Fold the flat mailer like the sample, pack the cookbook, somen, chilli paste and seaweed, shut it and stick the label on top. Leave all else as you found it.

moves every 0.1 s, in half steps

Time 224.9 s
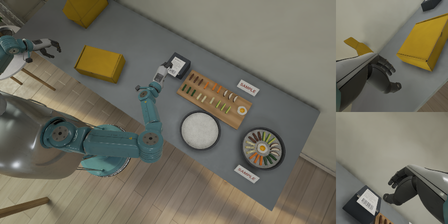C575 R492721368535573559537432563029t515525624i521569625m504569625e479667263 L326729405503600505434506425035t515478624i521428626m504428625e250711351

hold
R500520500508500494500
R499542498519498489500
R496560498526496485500
R496566498530496483500
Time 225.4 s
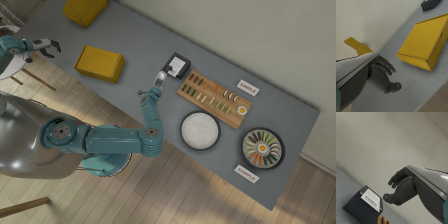C575 R492730368539561569531421553029t515525624i521569625m504569625e479671268 L326729405503600505434506425035t515478624i521428626m504428625e250711351

R494570499531496482500
R497570502531494482500
R500566510522496486500e474566566
R507560520
R515538531503500498500
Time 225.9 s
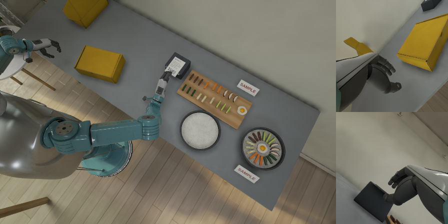C575 R493746372542542580519409538029t515525624i521569625m504569625e474688284 L326729405503600505434506425035t515478624i521428626m504428625e250711351

R522518536
R519504533
R513500525498502501500
hold
R502500503
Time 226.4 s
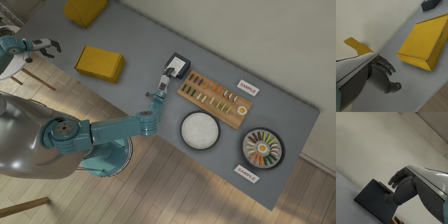C575 R496747378543542580520409537029t515525624i521569625m504569625e471691290 L326729405503600505434506425035t515478624i521428626m504428625e250711351

hold
R500500500
hold
Rt500504500i500495500m500496500
hold
Ri500495500m500496500
Rt500503500i500495500m500496500
Rt500503500i500495500m500496500
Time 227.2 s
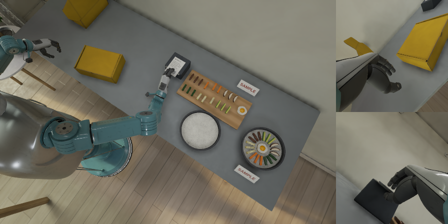C575 R496747378543542580520409537020t515529624i521563625m504564625e471691290 L326729405503600505434506425035t515478624i521428626m504428625e250711351

Rt500503500i500495500m500496500
Rt500503500i500495500m500496500
Rt500503500i500495500m500496500
Rt500503500i500494500m500496500
Rt499504500i500494499m500496500
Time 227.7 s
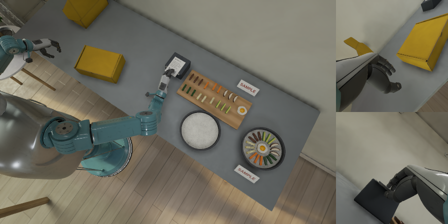C575 R496747378543542580520409537008t516533624i521555626m504558625e471691290 L326729405503600505434506425035t515478624i521428626m504428625e250711351

Ri500499499m500496500
Rt500504500m500496500
Rt500504500m500495500
Rt500504500m500501500
Rt500502500i500501500
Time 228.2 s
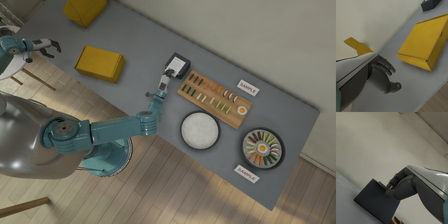C575 R496747378543542580520409537002t515538624i521555625m504554626e471691290 L326729405503600505434506425035t515478624i521428626m504428625e250711351

Rt500503499i500499500m500498499
Rt501506498i499495499m500495499
Ri499495498m500495498
Rt501506498i500495498m500495498
hold
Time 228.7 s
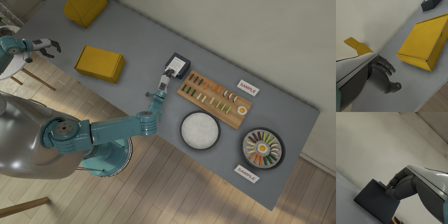C575 R496747378543542580520409537000t515539624i521554625m504554626e471691290 L326729405503600505434506425035t515478624i521428626m504428625e250711351

hold
R500490500
R500476500
R499458498t500505498
R495444494e521458475
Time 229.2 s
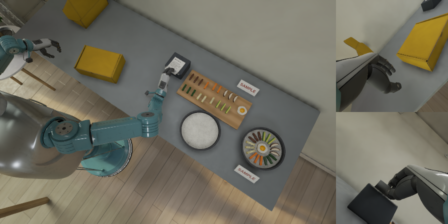C575 R496741378543542580520409538000t515540623i521553624m504552625e473688288 L326729405503600504434506425035t515478624i521428626m504428625e250711351

R493432488e524450465
R492424486e522450456
R482418486e518454447
R467418489500496500500e513456448
R443436497494488502500e509464461
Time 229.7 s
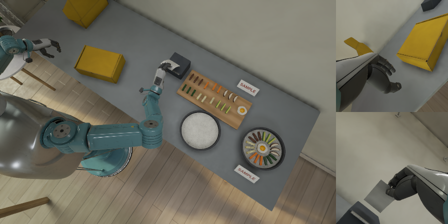C575 R491721375542543580519410539000t515540623i521553624m504552625e479675276 L326729405503600505434506425035t515478624i521428626m504428625e250711351

R422462508490482503500
R411480514488480504500
R408488516488480504500
R406492517488480504500
R404494519488480504500
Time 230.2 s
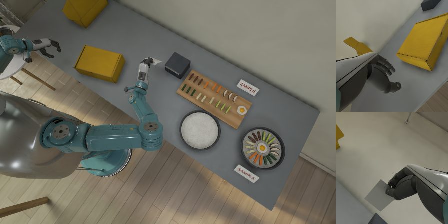C575 R466716378526553580514415551000t515540623i521553624m504552625e479672273 L326729405503600504434506425035t515478624i521428626m504428625e250711351

R404494519488480504500e501494524
R406492517488480504500e500492530
R406492517488480504500e498496534
R408494516488480504500e496498535
R424494514492484503500e497500532
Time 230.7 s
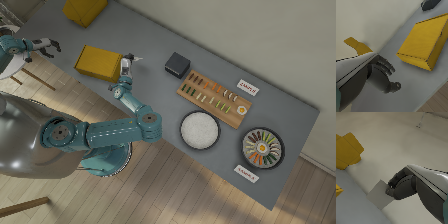C575 R441715382510562577507422562000t515540623i521553624m504552625e479671281 L326729405503600505434506425035t515478624i521428626m504428625e250711351

R443494510494488502500e496498528
R469498505496492501500
hold
R500500500
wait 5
R501500502
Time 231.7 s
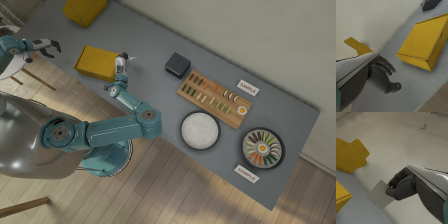C575 R435715383506564576505423564000t515540623i521553624m504552625e478671285 L326729405503600505434506425035t515478624i521428626m504428625e250711351

hold
hold
hold
R470500503504502499500 L515498506498510501500
R436500508510504500500 L530494513498520501500
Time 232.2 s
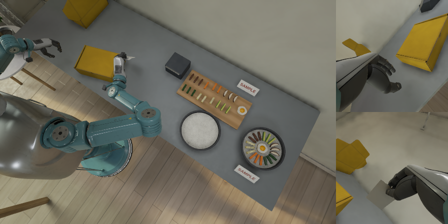C575 R431714384507563578505422562000t515540623i521553624m504552625e478672287 L328729406503600504430505429035t515478624i521428626m504428625e251711352

R411502514512504499500e469538583 L541494519498528501500
R399500515513506498500e457544597 L548494521498534501500
R391498514516506498500e442552600 L553490521498536501500
R391498514516506498500e430558594 L551490522500536503500
R392500515516506498500e420556587 L550490520500536503500
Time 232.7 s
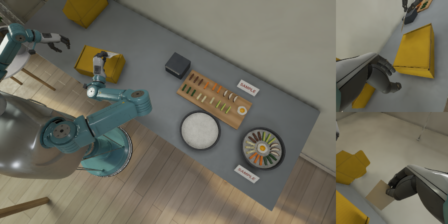C575 R405714388512552585507415551000t515540623i521553624m504552625e465684310 L340727411502600502412502453035t515478624i521428626m504428625e262708363

R392502515514504499500e411556578 L550492520498536501500
R393506517516504498500e406554567 L551492522498536501500
R403514520513504498500e404550556 L550492520500536503500
R439536522509504498500e430540530 L545490517500532503500
R478554521e462532506 L541494512498526501500
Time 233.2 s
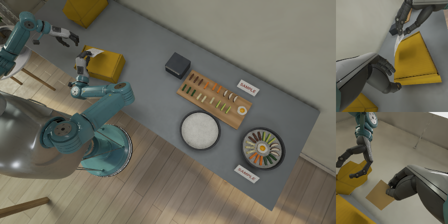C575 R383719393517542589508409542000t515540623i521553624m504552625e442697326 L353725416500600500402500482035t515478624i521428626m504428625e277703372

R500556513e484524495 L548502501500522500500
R501544504e491518494 L558514492500520500500
R502536499e491516494 L562518486500518500500
R499538496e491516494 L565518484500518500500
R497544490 L579524479500522500500
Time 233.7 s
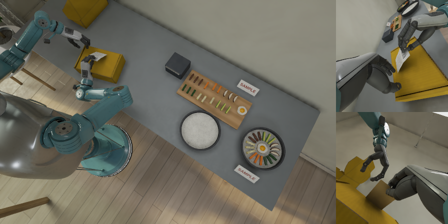C575 R383730393516542589508409541000t515540623i521553624m504552625e438703324 L369729414499600499400499501035t515478624i521428626m504428625e290701375

R495550484 L594532475502526499500
R495548484 L594538475502520499500
R496540488t499504499i499496499 L581540478
R498524494 L546542485500502500500
L515542494
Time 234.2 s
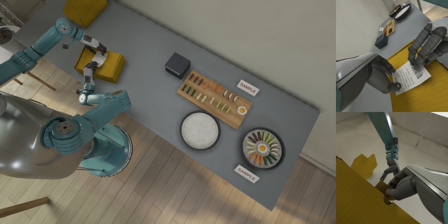C575 R382740390516542589508409542000t515540624i521552625m504552625e435709321 L387739409499600500401499513035t515478624i521428626m504428625e308700373

L500534500
L500524500
L500512500
hold
hold
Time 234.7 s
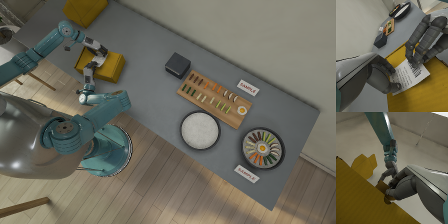C575 R382740390516542589508409542000t515540624i521552625m504552625e435709321 L388742409500600500401500513035t515479624i521429625m504428625e308702372

R500498500t500502499i500498499m500499499
R500496500t501500500i500499500m500500501 Li501498500
R501494502t500499500i500501500m500501500
R500492500t500498500i500502500m500502500 Li501497500
R499492498t500498500i500503500m500503500e502492506 Li500498500
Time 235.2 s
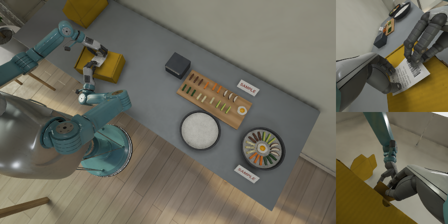C575 R382739390516542589508409542001t515537624i521553625m504553625e436708321 L388742409500600500401500513036t515479624i522428625m504428625e308702372

R498494494t500498500i500504500m500504500
R495494486t500493500i500508501m500509500
R490496473t500492499i500508500m500508500e504514485
R484496455t500493499i500506500m500506500e505530466
R488492444e511536454 L496506501t498499500
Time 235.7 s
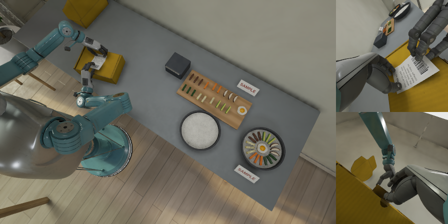C575 R380737384516543589508410542020t515527624i521563625m504563625e436710319 L388742409500600500401500513035t516478624i521427625m504428625e308702372

R514480442t501500500e534518455 L496496498
R545470449498500501500t500503500e560500446 L496484491t498500500
R560472463488498501500e575480450 L489484468i499501500
R559480476476496501500 L483496448t500501500i500501500
R558486487468494501500 L485514459i500501500
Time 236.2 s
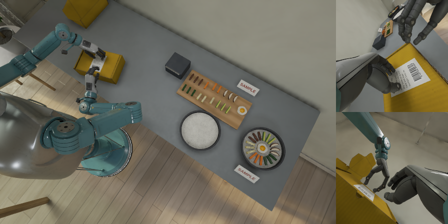C575 R392732373514553584507415553019t515529624i521563625m504563625e451709307 L385740401500600500401500512035t515478624i521428625m504428625e304705371

R558492492467494502500 L492522483
R560494493465494503500 L499518496
R558494494465494503500e562432469 L500504497
R558494494465492503500e556426468 L498494494
R558494494465494503500 L496482488t501499500
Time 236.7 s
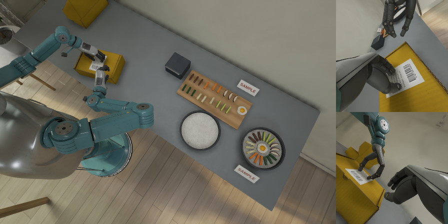C575 R407731371508577564505436577019t515530624i521563625m504563625e468693298 L384742399500600500401500512036t515479624i521428625m504428625e302707370

R558494492465494503500 L489484466
R557494493464494502500 L483496448
R558494494464494502500 L485514456
R558494494465494503500 L494522482
R560496493465494503500e520438463 L499518496
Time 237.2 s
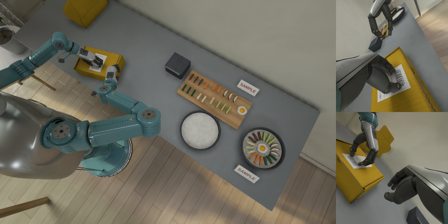C575 R422730368503593537501463593019t515530624i521563625m504563625e477676287 L382742391500600500401500512035t515478624i521428625m504429625e297711367

R558498494465494503500e514442472 L500504500
R559498496464494502500 L500484500
R556496496465494503500 L496462501500498500500
R546496495471496504500 L476448508500488500500
R534498495477496502500 L451450514500476500500
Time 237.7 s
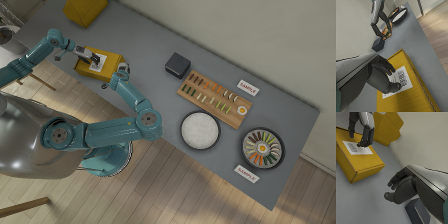C575 R436729366500600509496491600019t515530624i521563625m504563625e479664282 L379735392500600500400500506035t515478624i521428625m504428625e295710368

R518500497 L438454516500468500500
L433456517500464500500
L431466518500464500500
L430476520500464500500
L429490518499464498500
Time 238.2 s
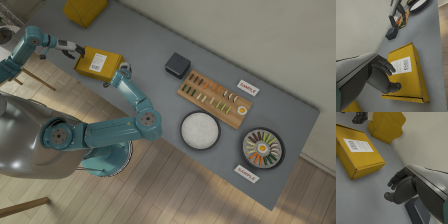C575 R437729366500600506495494600019t515530624i521563625m504563625e479662281 L361726397500600500403501474035t515478624i521428625m504428625e280710368

L429498518500464497500
L429506518502466499500
L427508519502464499500
L427510519502464499500
L426510518502464499500
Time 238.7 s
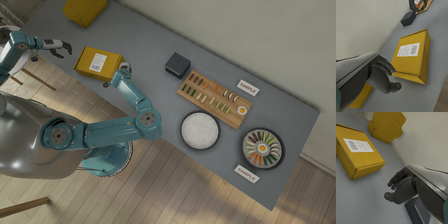C575 R437729366500600506496494600019t515530624i521563625m504563625e479662282 L342727401502600502417503445035t515478624i521428625m504428625e263711360

L426510518502466499500
L429510518502466499500
L441508514502472499500
L456506511502478499500
L476504505500488500500
